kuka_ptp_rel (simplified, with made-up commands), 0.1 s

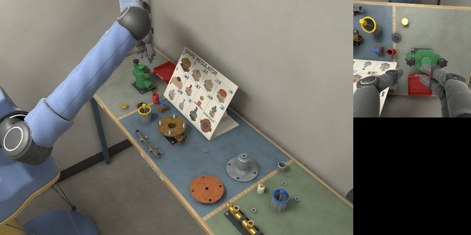R joints 124 10 -120 81 -73 36 79, 851 15 224, 0 0 -100, 20 98 0, 42, tips 0 -33 177, 15 31 178, -15 31 178. Torso joints 566. Base. Camera -140 -1196 1233, 51 52 -68, 70 -72 -2

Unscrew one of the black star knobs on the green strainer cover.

PTP_REL {A1 -1.14, A2 0.61, A3 1.31, A4 0.49, A5 -0.79, A6 -1.43, A7 8.86}
GRIP(42.2)
